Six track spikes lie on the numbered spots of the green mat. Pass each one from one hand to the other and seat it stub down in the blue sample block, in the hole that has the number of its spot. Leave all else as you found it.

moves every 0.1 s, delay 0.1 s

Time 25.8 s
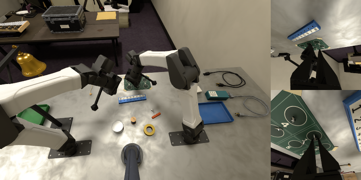C553 R496657377467593513479506402004 L471631345535580549422496563014

hold
hold
R501500500
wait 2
R500490502502500502500 L505500501501499502500
R499480503503501504500 L510500500502498503500
R500474498498508507500 L515498499504497504500
R502473490490517510500 L518495499506496505500
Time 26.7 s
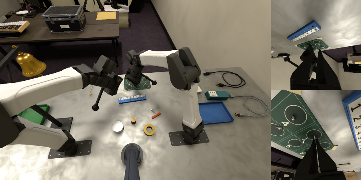C553 R496655378465593515478507403004 L473632345532580550422493562014

R504476483483523510500 L521493498509495505500
R502480479479526510500 L523492497510495505500
R500484476476527508500 L523491495510496504500
R499487475473527506500 L523490494510496504500
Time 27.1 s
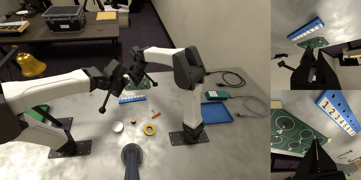C553 R498650369458591501448477418004 L481630343523576561419480555014

R500490473471526504500 L522491493511496503500
R500494472470526502500 L522492493511496503500
R500496470469525499500 L522493493511496502500
R499497469467523497500 L524492494512496501500
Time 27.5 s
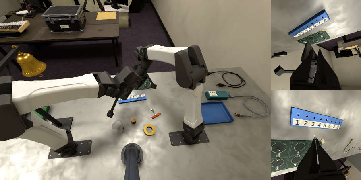C553 R497646358452586484427451452004 L488627340517568571418470548014

R499498469466522496500 L524491493512496501500
R498497472465522495500 L524491492513497500500
R497494475467522494500 L523492492512497499500
R496491477468521494500 L520496492512498499500
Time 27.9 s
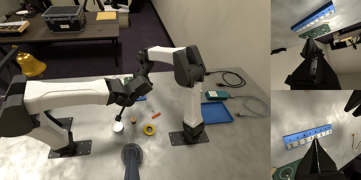C553 R496643348449578463417444496004 L495625337513557581417462540014

R496490480471518494500 L516503495510498500500
R497491484476514495500 L509509500508499502500
R498489488483510496500 L502514505504499502500
R499488490490506498500 L497516509
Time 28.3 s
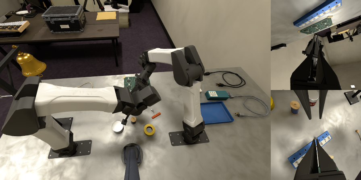C553 R494639343446569452416452526004 L499626336511550586416458535014

R500489492 L496514507500500501500
R502491494 L496511506
L497509504
R500492496
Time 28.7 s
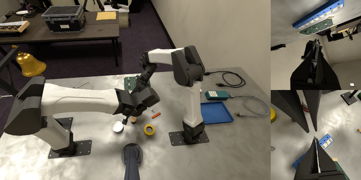C553 R495638341446568450416455530004 L498629338511549586416458535014

L499506501
hold
hold
L499506502498499501500
L500505503497498501500
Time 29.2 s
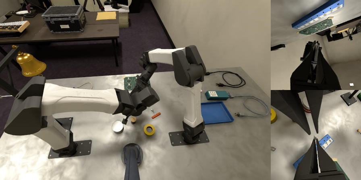C553 R495637341446568451416454530004 L498629338511549586416458534014

L501505504496498500500
L503504505496498499500
L503503505496498499500
L502502505497498500500
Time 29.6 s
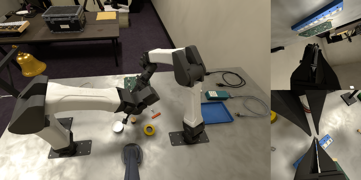C553 R495637341446568451416454530004 L498630340509552585415459534014

L502502505497498500500
L501503504497498500500
L501503503
L501503502498499499500
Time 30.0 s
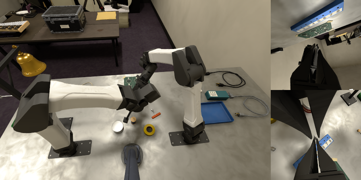C553 R495637341446568451416454530004 L498631341507554584415460533014

L502502502498499499500
hold
hold
hold
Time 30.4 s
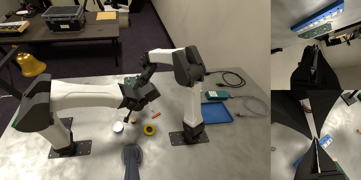C553 R495637341446568451416454530004 L498631341507555583414460533014

R499496499499501502500 L500500501500499500500
R498496500 L499498501501499501500
R498496499499500502500 L498498502
R499497500
L500498501501499500500
hold
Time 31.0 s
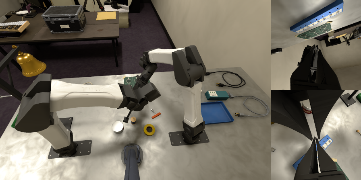C553 R494637341445567450417454530004 L498631341506555583414460533014

hold
R499498500 L500499501500499499500
R499498499 L501499499
L501500498
hold
L500499500
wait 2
L501499499500500499493
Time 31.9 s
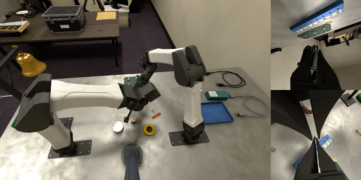C553 R494637341445567450417454530004 L498631341506555583414461532014

hold
hold
L500499500
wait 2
R499499499499500501508
hold
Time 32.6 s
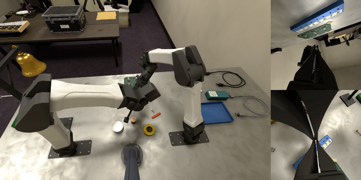C553 R494637340445567450417454530011 L498631341507555583414461533006

hold
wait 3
R499507507500501500500
R500513515502502499500 L501499499
R505506526507506496500 L503498496499500500500
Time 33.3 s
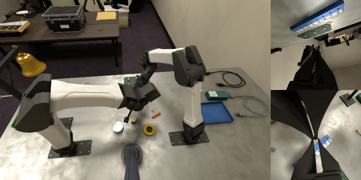C553 R494639342445567451417454531012 L498631341507555583414461533006

R511493536511510493500 L506497494496501500500
R518482544514515490500 L507501499493500499500
R524473548516518489500 L507508506489500499500
R527470548516520488500 L507516510487500499500
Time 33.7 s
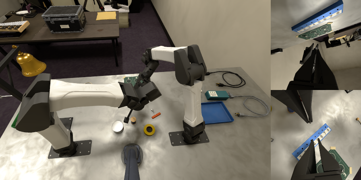C553 R500636356448579469417460538012 L500631340507561579414464536006

R528471546515521487500 L506518512485499498500
R525476545514523486500 L510517513485498495500
R522479544512525486500 L514515513485497492500
R517481543511527486500 L519514515486497489500
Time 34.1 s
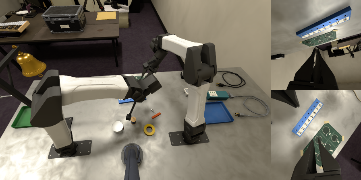C553 R508630370457590493422466552012 L502636344509572569412473540006

R514482543511528487500 L522513517488496488500
R513482543512529488500 L524513519489495488500
R512481542513529490500 L524514520490495488500
R512481537512526493500 L520516517491495490500
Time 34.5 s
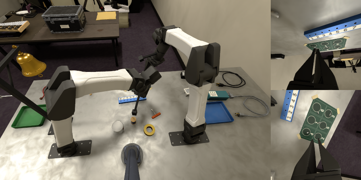C553 R513626385475596515438472573012 L510641350517580558408492539006

R511481531511521495500 L515518512492496494500
R507483522508514497500 L509519506494498498500
R506485517507510499500 L504518503496499501500
R502490511505506499500 L501514501498500502500
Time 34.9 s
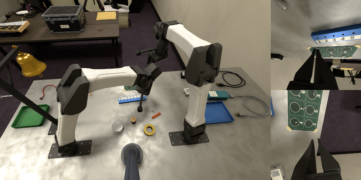C553 R517622394487595530456467583012 L514647353520583551407501536006

R501494507503504499500 L501510501
L501507502499499501500
hold
hold
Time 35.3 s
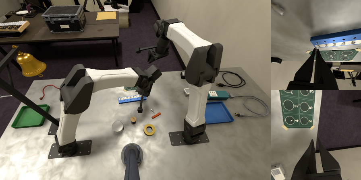C553 R518621396489594533459466584012 L514650353519584550407499536006

hold
L500503501
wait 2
L499510500498499501500
L498516499498498502500
L498518498497498503500
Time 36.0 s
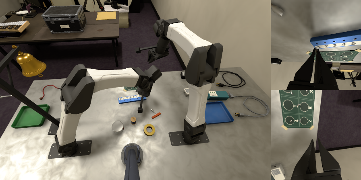C553 R518620396489594533459466584012 L514651353518585550407499536006

L497516498
hold
hold
L498506500499499501500
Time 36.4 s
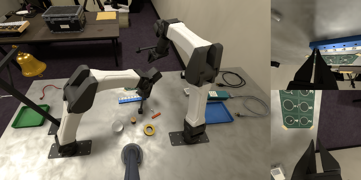C553 R518620396489594533459466584012 L514653352517585549406499535006

L499503500
L499502499
L499502500500499500500
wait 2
L499501500500500500510
L500500499
L500500499
hold
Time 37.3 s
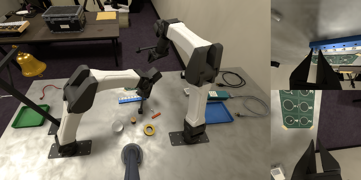C553 R518620396489594533459466584012 L514653352517585549406499535016

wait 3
R497507499499498499500 L501489501501500498500
R493517496497496497500 L502477501502501496500
R493523496496495496500 L500464501501507494500
R493526495496494495500 L497455502499514493500
R493528494495494495500 L494454502497521492500
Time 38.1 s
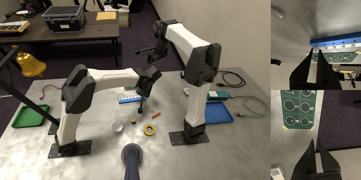C553 R516624395490595531454468583012 L514648352522585548408501539016

R492529494495494495500 L492459500495525492500
R493529494495493495500 L491464497495528492500
R494528493496493495500 L490466495496530492500
R494528492496493495500 L489466495498530491500
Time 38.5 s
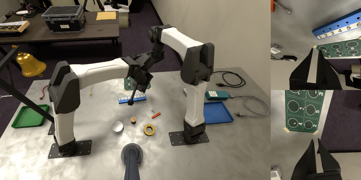C553 R514632393493596525447475581012 L511636351542585531426512566016

R494528492496492495500 L488466497500530489500
R494528493496491495500 L485467498502529488500
R496528493497491494500 L483468498503529487500
R497527493497491494500 L481471499504529485500
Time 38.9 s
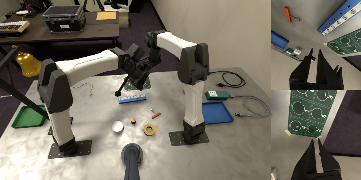C553 R512639391495598522438480576012 L506628350559580510458520588016

R498527492497491494500 L480475501505528484500
R499528491496491494500 L479476503507527482500
R500529491496492495500 L481477502508524481500
R501527493496495495500 L485477502508519481500
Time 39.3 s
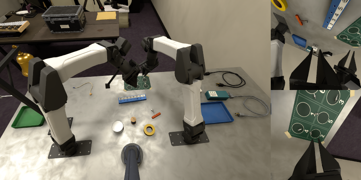C553 R511647388499598519430486570012 L498621350574567490496520598016

R501523495496497496500 L488478501507515483500
R501520496496498497500 L490482500506510487500
R501517497496499498500 L493485499505506491500
R501514498 L496488499503504494500
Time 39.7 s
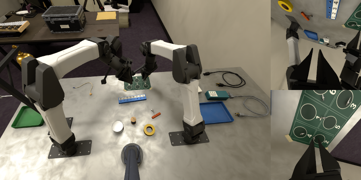C553 R511653387502599515428491568012 L495616352582554481516511598016

R501512499 L496492498501503496500
R500509499498500499500
hold
R501507499
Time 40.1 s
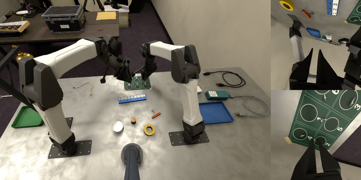C553 R511655387502599513427492568012 L494615351583551479519509598016

hold
hold
hold
R502509499498501498500
R504514498497502497500
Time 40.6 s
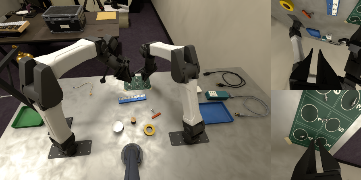C553 R512656387503599513428493569012 L494615351583551479519509598016

R504516498497502497500
R502514498497501497500
R503511499
hold
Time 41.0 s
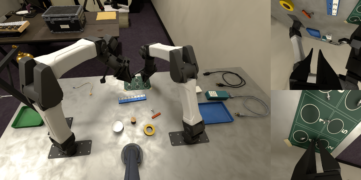C553 R512659387505599511428496570012 L494615351583551479519509598016

R501505499499501499500
R501503499
hold
R501504500500501499500
hold
R502504500
R502503500499500499494
R500502499
R498501499500500500500
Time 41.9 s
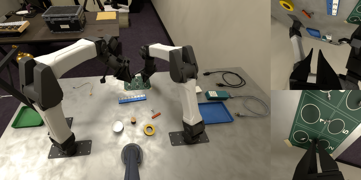C553 R512659386505599510428497570003 L494615351583551479519509598016

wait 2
R500501500
hold
R500499500501500500500
R499491502503500501500 L500494500
R498481502505499503500
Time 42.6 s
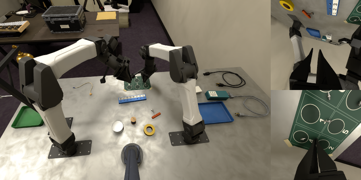C553 R512658387505599511428495570003 L494615351583551479519509598016

R493474497508491506500
R487470489510482508500
R485474482512474509500 L501496503501501498500
R484479478513469509500 L503497506
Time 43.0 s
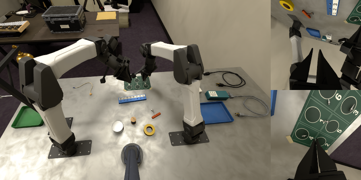C553 R508649383492597523415481550003 L494615351583551479519508598016

R486485474514466508500 L504494509501502497500
R488488473515466507500 L505492511501502496500
R491489473516467507500 L506491512501503495500
R493489474516468507500 L507491512502503495500
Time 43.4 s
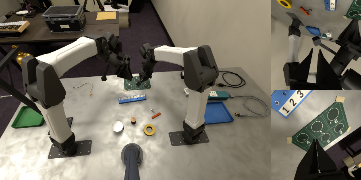C553 R505646375474591531405470512003 L495612354585549479522505598016

R494488477517468508500 L509491512502504495500
R496487478518469509500 L511492510501504495500
R500486481518471509500 L514498505499505496500
R503485482519472510500 L517505500497505498500
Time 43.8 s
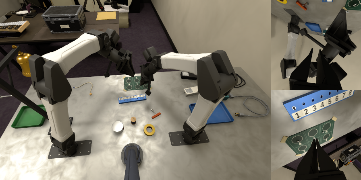C553 R504642367453581536413463469003 L499610358586545476526502596016

R504485483520473510500 L517511497495505501500
R505485484520474511500 L516513495494504503500
R506485484521475511500 L514514494495503503500
R506484484522476511500 L512515495496502503500
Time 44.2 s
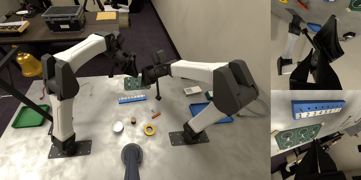C553 R505637361431564534434465433003 L504614356584545469530509595016

R507483483523477511500 L511518496496502503500
R506482483524478511500 L510522496497501503500
R506484484522481509500 L509516496
R504486487519485507500 L506510495501500501500
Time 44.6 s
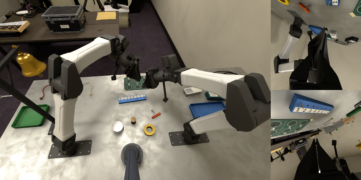C553 R507630355414543528462484409003 L508619355582546467532512594016

R502488492514489505500 L504507494
R499488496509493504500 L503506494
R497490498 L503502495501500500500
R497493499 L503498497
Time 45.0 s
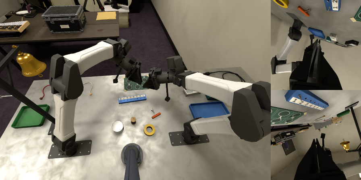C553 R507627353411538525470491405003 L509623354582546466532513594016

R498494501 L502496498
R498494501
hold
R498494501501500500500
hold
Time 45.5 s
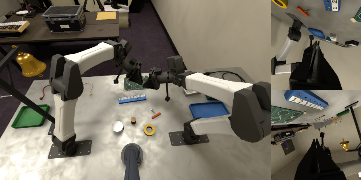C553 R507627353411538525470491405003 L509623354582546466532513594016

hold
hold
R495497496501498500500 L499501494498501500500
R492499492500496500500 L498506492495501500500
R493500493 L498506492
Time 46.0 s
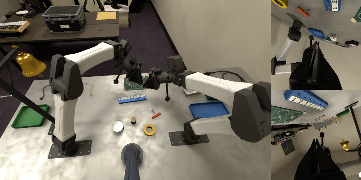C553 R506627352410538523472491405003 L508624353582546465532515594016

hold
hold
hold
hold
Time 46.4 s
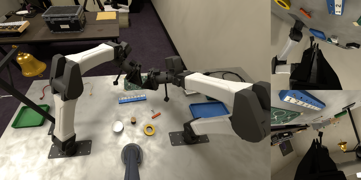C553 R505627351410538522472491404003 L508625352582545464532516593016

R500500500501499500500 L500500498498500500500
R500499501502499499500 L500500499498499501500
L500499499498499501500
R500499501
hold
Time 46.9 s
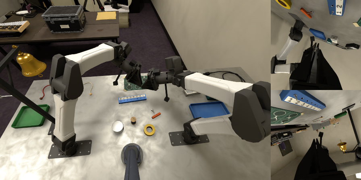C553 R505628352410538522473492404003 L508625352582545464531518593016

hold
hold
R500496500500500501500 L501498499499500499500
R500494499500501501500 L501497498
L501497498499501498500
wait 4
L501498499499500499491
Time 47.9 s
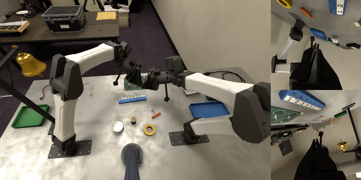C553 R505627351410538522472491404003 L508625352582545464531518593016

hold
hold
hold
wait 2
R500497500500500501508
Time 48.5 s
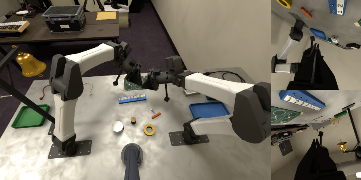C553 R505627351410538522472491404003 L508625352582545464531518593006

hold
hold
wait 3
R502504498501501500500 L497498503500499501500
R502509496502502498500 L495500507501498504500
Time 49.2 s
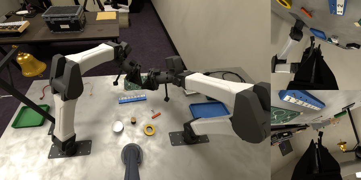C553 R505627351410538522472491404011 L508625352582545464531518593006

R496507492503506494500 L496506506503495507500
R486498486504511489500 L499515504504493510500
R482488477506516487500 L500525504505490513500
R485482472507521486500 L502530502506489514500
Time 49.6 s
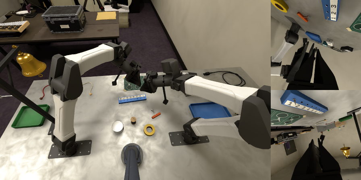C553 R501628346419547535460500408011 L507631354578556472521519596006

R495478471510523487500 L505531499508490513500
R504478471512523488500 L507530495509490512500
R510479475512519491500 L506526493509492511500
R510480481512514494500 L504521493508493509500
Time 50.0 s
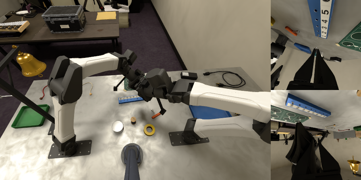C553 R503623335444554563437522426011 L509645352569571488506512599006

R507481487510509498500 L502515495507494506500
R505484492507506500500 L501510495506495504500
R503487495505504501500 L501505496
R501490497503503501500 L502502497503499501500
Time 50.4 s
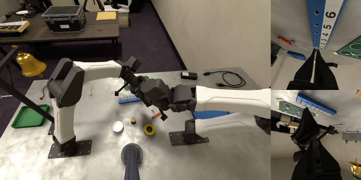C553 R504620332450550571433529432011 L509650351565576495500507600006

R500492498
L501496499502499500500
hold
hold
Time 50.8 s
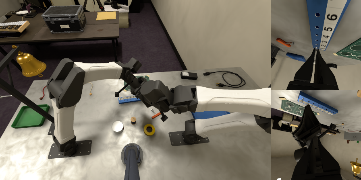C553 R505619332451549572432530433011 L510651351565576496500506600006

hold
L501505498500503500500
L502514497500506500500
L502517497499506501500
L501517497498503502500
